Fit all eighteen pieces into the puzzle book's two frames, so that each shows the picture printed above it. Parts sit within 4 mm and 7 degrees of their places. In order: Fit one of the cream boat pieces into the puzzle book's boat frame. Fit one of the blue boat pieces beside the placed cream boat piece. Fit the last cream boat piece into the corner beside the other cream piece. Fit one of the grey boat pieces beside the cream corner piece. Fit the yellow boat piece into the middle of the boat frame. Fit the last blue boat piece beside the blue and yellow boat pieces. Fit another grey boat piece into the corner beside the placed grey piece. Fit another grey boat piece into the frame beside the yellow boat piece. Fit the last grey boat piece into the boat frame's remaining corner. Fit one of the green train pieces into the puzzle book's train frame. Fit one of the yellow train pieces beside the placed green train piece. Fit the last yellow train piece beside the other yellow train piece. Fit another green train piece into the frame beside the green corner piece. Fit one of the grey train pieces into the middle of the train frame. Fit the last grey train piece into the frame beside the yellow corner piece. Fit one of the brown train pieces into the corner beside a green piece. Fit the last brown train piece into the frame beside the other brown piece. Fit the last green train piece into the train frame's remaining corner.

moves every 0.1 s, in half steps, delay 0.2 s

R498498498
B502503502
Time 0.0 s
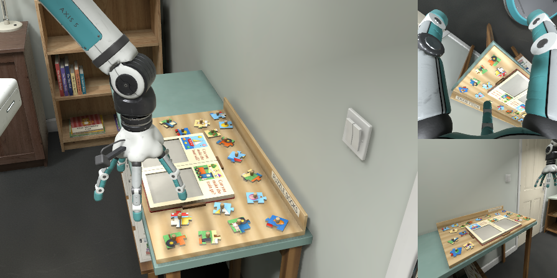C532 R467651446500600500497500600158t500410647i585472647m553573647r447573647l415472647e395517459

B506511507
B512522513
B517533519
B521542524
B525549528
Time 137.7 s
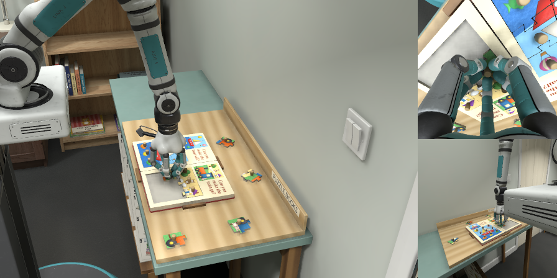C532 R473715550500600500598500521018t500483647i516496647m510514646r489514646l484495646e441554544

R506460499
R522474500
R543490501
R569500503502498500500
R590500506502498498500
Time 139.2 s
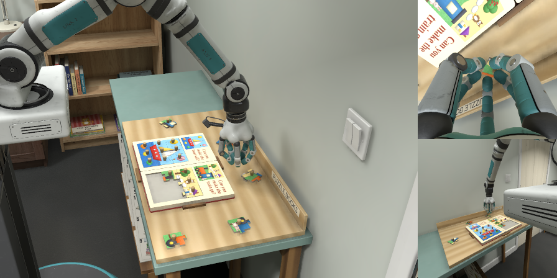C532 R531706553508600503596491526021t500481647i518494647m511515646r489515647l482495647e455572542

R514498500501500496500
hold
hold
hold
R498512498
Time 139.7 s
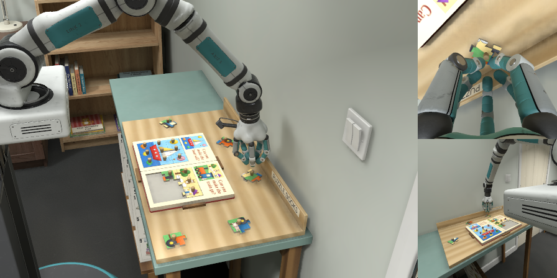C532 R538706554511599503596488526021t500481647i518494647m511515646r489515647l482495647e456575542

R498526498
R498536498
R498540498
R498534498
R498522498t500502500i497501500m499499500r501498500l502500500
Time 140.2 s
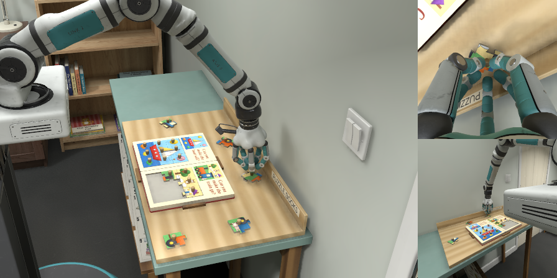C532 R538714554511599503596488526021t500481647i518494647m511515646r489515647l482495647e458580543

R500512498t500505500i496501500m497496500r503496500l504501500
R498506498t500505497i492502496m496495497r504494496l507502496
R498500498499500504500t500501500i498501499m500499500r501499500l502500500
R498496498497500509500t500501500i498501500m500499500r500499500l501500500
R496498499498500511500t500507497i491503495m495493495r505492495l509503495
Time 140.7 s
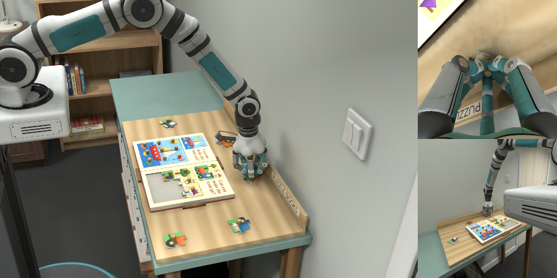C532 R537718554510599503596490526012t500486645i512496645m508511645r492511645l487496645e460583543

R496498499496500513500t500511494i486505491m491488491r509488491l514505491
R496498499496500511500t500513492i481506487m488484488r512484487l519506487
R498496498499500506500t500514491i479507485m488483486r513482485l521507485
Rm488484487
Rr513483486
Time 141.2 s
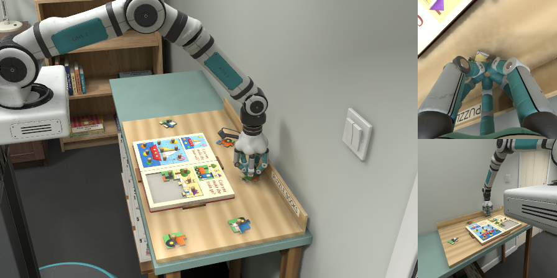C532 R537718554501600500597499526006t500489644i510496644m507509644r493509644l489496644e461586543

Rl520507486
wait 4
R498480498
R498458498
R498446498
R493450497498504500500
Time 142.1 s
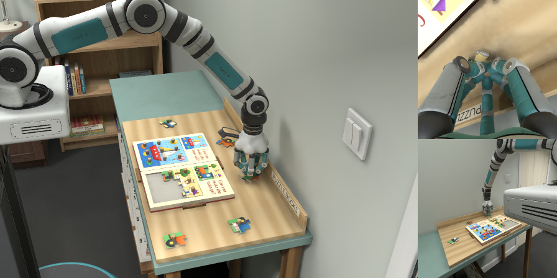C532 R537715554500600501597499526006t500489644i510496644m507509644r493509644l489496644e460583543

R479470493498518502500
R464488492500536502500
R445498485500556500500
R430498479500572500500
R419498475500580500500
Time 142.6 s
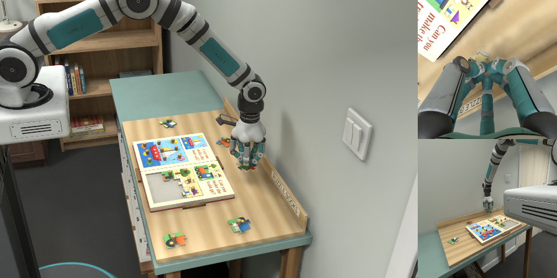C532 R531707552500600500600500506006t500489644i510496644m507509644r493509644l489496644e455573542

R415498475500584500500
R415498475500586500500
R415498475500586500500
R415498475500586502500
R415498475500586502500
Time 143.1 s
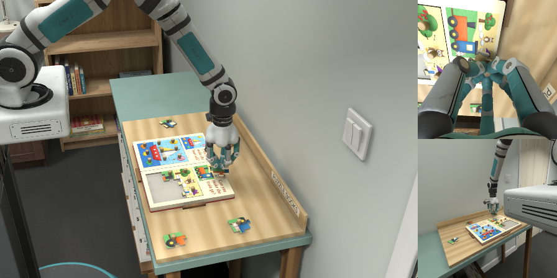C532 R508707546500600500575499433006t500489644i510496644m507509644r493509644l489496644e447561539

R415498475500586500500
R415498475500586500500
R423500478500578502500
R434502482500566502500
R453508487500546500500
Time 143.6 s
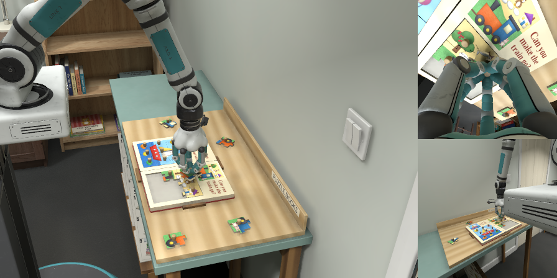C532 R485707540500600500502500400006t500489644i510496644m507509644r493509644l489496644e439552536

R472514490500528500500i480508486m489484488r512483486
R487518494
R495520497500502500500
R498516498
R500510500
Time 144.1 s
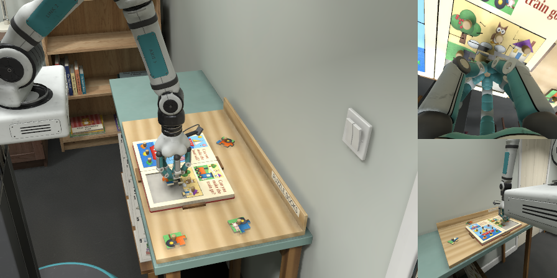C532 R476710537500600500471500404006t500489644i510496645m507509644r493509644l489496644e440553535

hold
R498502498
hold
hold
hold
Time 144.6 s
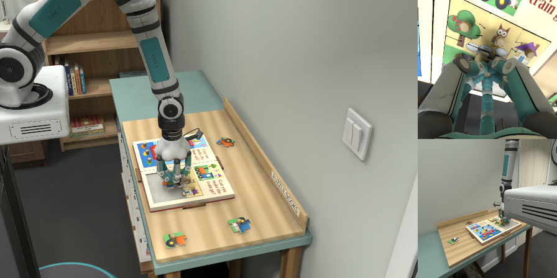C532 R476713537500600500471500404006t500489644i510496645m507509644r493509644l489496644e442554535

R498500498500504500500
R496502499
R496506499
R498510498
R500510498
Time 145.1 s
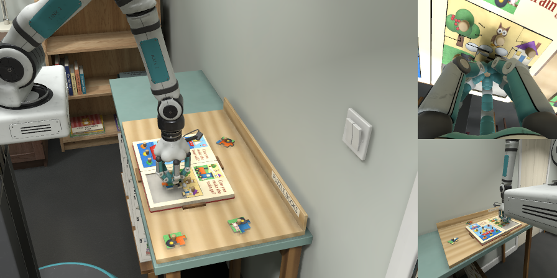C532 R476714537500600500470500405006t500489644i510496645m507509644r493509644l489496644e442555535

R500508498
hold
R498502498
hold
hold
R498504498500498500500
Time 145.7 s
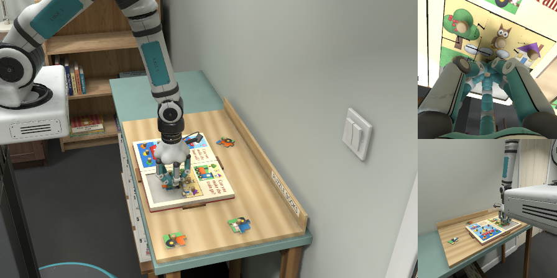C532 R476715537500600500470500405006t500489644i510496645m507509644r493509644l489496644e443556535

R498504498500496500500i480509485m489484487
R498504498500502500500
R498506498500508500500
hold
R498506498500498500500
hold
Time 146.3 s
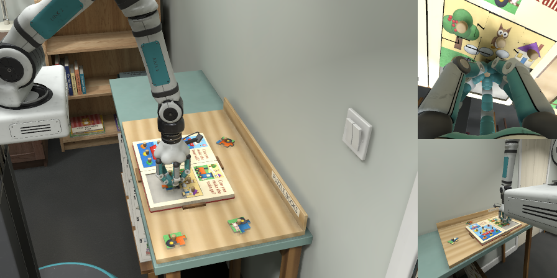C532 R476715537500600500468500405006t500489644i510496645m507509644r493509644l489496644e444556536

hold
hold
R500502500t500510494i485507489m492488491r509487490l516505490
R500498500502498500500t500506497i490505494m495492495r506491495l511503494
R500498500t500502499i496502498m498497498r502497498l504501498
R500496500t500500499i499500500m500499500r501500500l500500499
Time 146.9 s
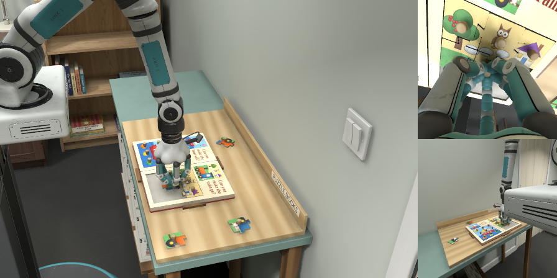C532 R476715537500600500470500405006t500489645i510496645m507509644r493509645l489496645e443556536

Rt500500499i500500499m500500499r500500499l500500499
R498498498t500500499i500500499m500500499r500500499l500500499
Rt500500499i501500499m500500499r500501499l500500499
Rt500497500i502499500m501502500r499502500l498499500
Rt500493500i508498500m504506500r496506500l493498500
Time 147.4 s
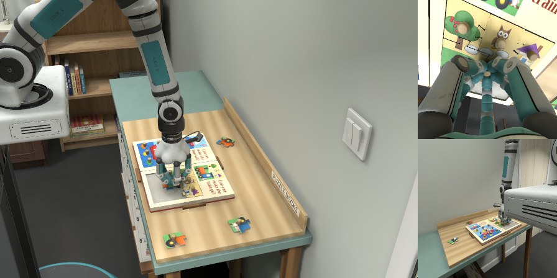C532 R476715537500600500470500405010t500487645i512496645m508510644r492511645l487495645e443556535

Rt500492501i508498501m505508501r496506501l492498501
Rt500494502m504506502r497505502l494499502
R498496498t500499502i501500502m501502503r499501502l499500502
R498484498t500499500i499500500m501501500r500501500l500500501
R498470500t500504499i494502498m497495498r504495498l506502498
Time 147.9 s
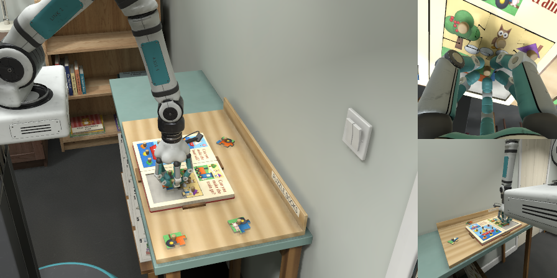C532 R476715537500600500470500405027t500478646i520494646m513518646r488517646l480494646e443556535

R498460502t500503500i499500500m499498500r501499500l502501500
R499460506t500501500i498501500m499498500r501499500l503501499
R496476525t500502499i496501498m497497498r502497498l505501498
R492492548t500499501i501500501m501501501r499501501l499500501
R490498577500498500500t500502499i498501499m498498499r501498499l502501499
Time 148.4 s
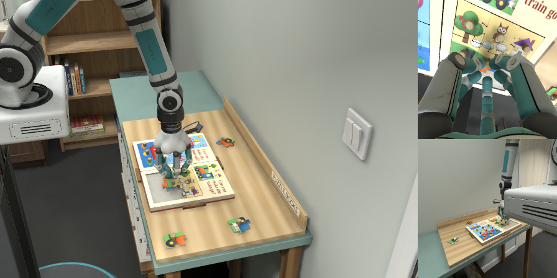C532 R476706540500600500470501405020t500481646i516495645m511514645r490514645l484495645e437550537

R488498601t500503499i497501499m498497499r502497499l503501499
R484500614500498500500t500500501i502499501m501501501r499501501l498499501
R483500618
R483498620
R485498620502498500500
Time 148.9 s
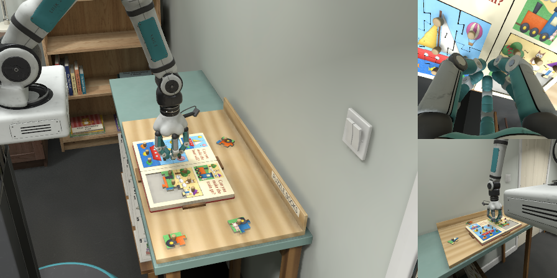C532 R473706568500600499471499404019t500482647i516495646m510514646r490514646l484495646e434551553

R485498620
R485498620
R485498620502498502500
R485498620
R485498620502498500500
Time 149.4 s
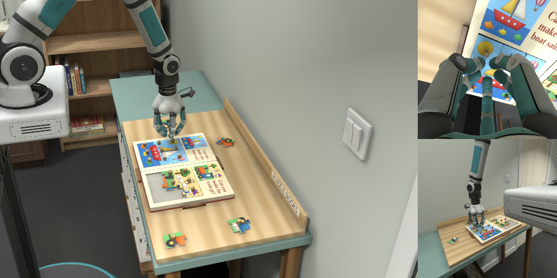C532 R469706602500600499473499404021t500481647i517494646m511515646r489515646l483494646e429555571

R485498618
R487498605
R488498589
R492498562
R494498537502498500500
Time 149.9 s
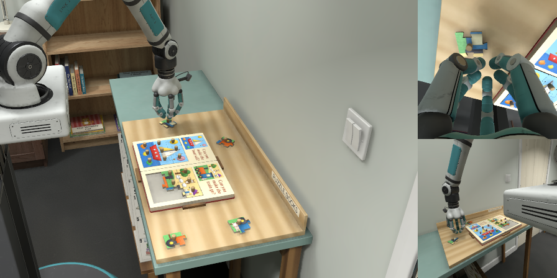C532 R466706633500600499474500403021t500481647i517494646m511515646r489515646l483494646e425563586

R497496517
hold
hold
hold
R500512498
R502526498
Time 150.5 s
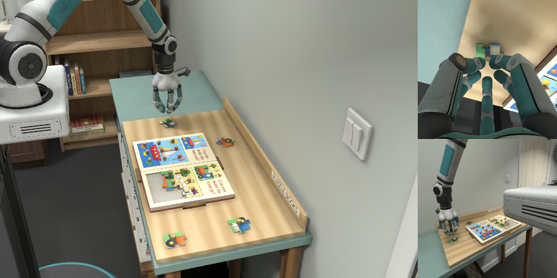C532 R465706639500600500475500403021t500481647i517494646m511515646r489515646l483494646e424564588

R501536496
R499540496
R497534496
R500522498t500503499i499501500m499499500r501499500l501500500
R500510498t500506499i496502500m497496500r503497500l504501500
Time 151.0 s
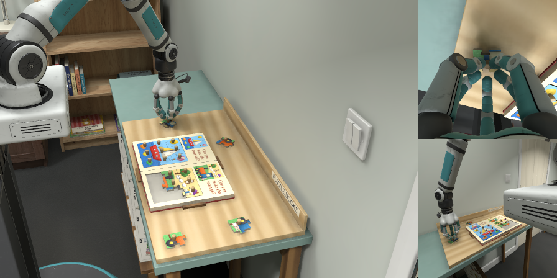C532 R465715638500600500475500403021t500481647i517494646m511515646r489515646l483494646e427571591

R498506498t500505500
Rt500504500i495501500m497496500r503496500l505502500
R500498498t500504500i495501500m497496500r503496500l505502500
Rt500505500i495501500m497496500r503496500l505502500
Rt500500499i495502500m499499500r500499500l506502500
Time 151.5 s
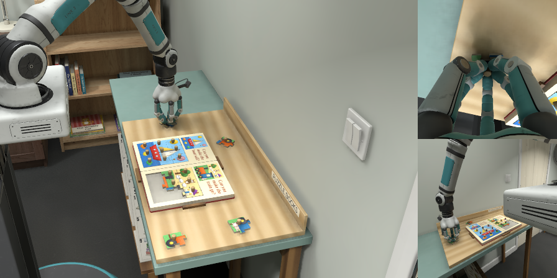C532 R465718638500600500475500403011t500487647i513496647m508511647r492512647l487496647e427572592

Rt500504497i494502496m496495496r504495496l506502496
R498496498t500511493i485505490m491487490r510486490l515505489
R498478498t500517490i477507483m486480483r515480483l523507482
R499458496t500517489i476508482m485479482r515479482l525508481
R499448494l524507482
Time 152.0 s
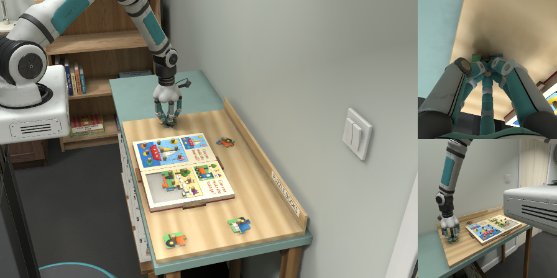C532 R465717638500600500475500403007t500489646i511497647m507510646r493510647l489497646e427571591

R500448490500496500500
R502466473500482500500
R506488448500466500500
R509498419498446500500
R512498399500430500500
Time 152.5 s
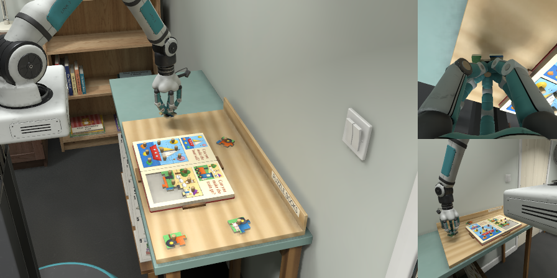C532 R466706634501600500484500401006t500490646i510497646m507509646r493509646l490497646e425563585

R514498386500424500500
R514498384498422500500
R514498386498422500500
R512498389500422500500
R513498391500424500500
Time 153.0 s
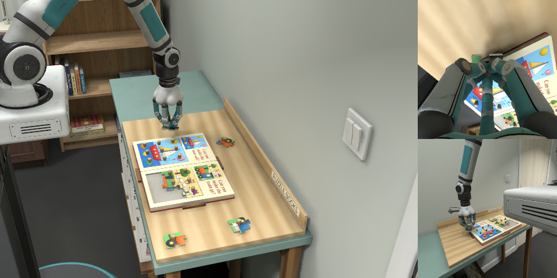C532 R470707606500600500550500413006t500490646i510497646m507509646r493509646l490497646e430555571

R513498393498426500500
R513498393498426500500
R513498395500426500500
R511498395500426498500
R511498395498426498500
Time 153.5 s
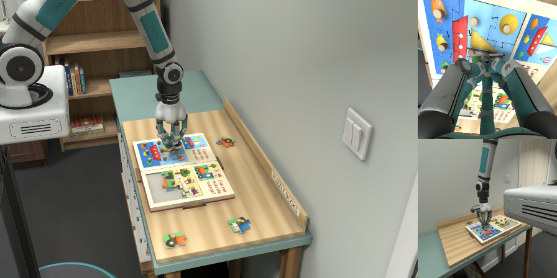C532 R473706576500600501595501468006t500490646i510497646m507509646r493509646l490497646e434551556

R513498395498426500500
R513500393498428500500
R513500393498428500500
R512500399500428500500
R513500405500432498500
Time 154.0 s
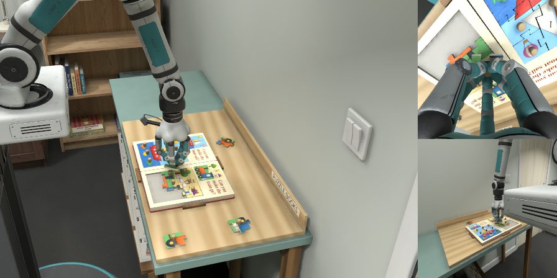C532 R477707547500600500593500536006t500490646i510497646m507509646r493509646l490497646e437550539

R509504421498446498500
R505510446498464500500t500516490i476508482m484481483r515480483
R504516473498480500500
R500520490
R498518498
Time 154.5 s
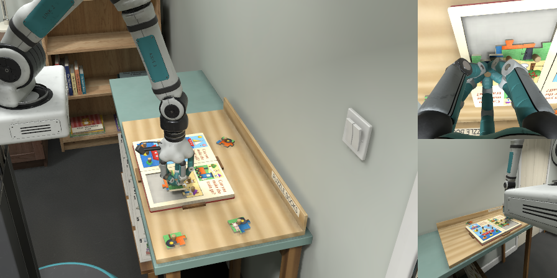C532 R479708526500600501565500576006t500490646i510497646m507509646r493509646l490497646e440553528

R498512500
R498508500
hold
R500500498
hold
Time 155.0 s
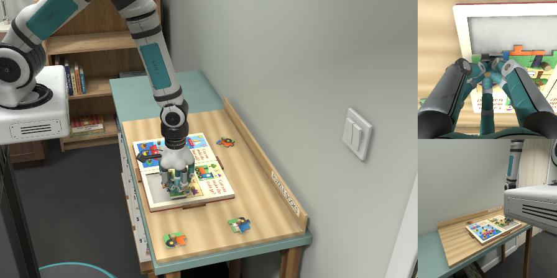C532 R479713526500600500564500577006t500490646i510497646m507509646r493509646l490497646e442555528

hold
hold
R496500501500498500500
R496502499
R498506498
R498510498
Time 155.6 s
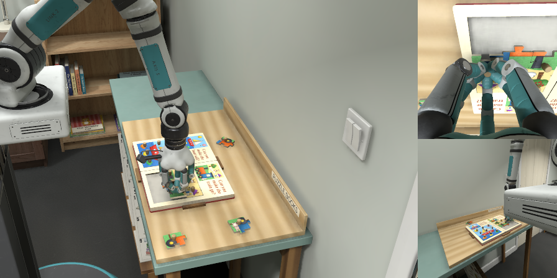C532 R479713525500600500563500578006t500490646i510497646m507509646r493509646l490497646e443555528

R498510500
R500506500
R500502498
hold
hold
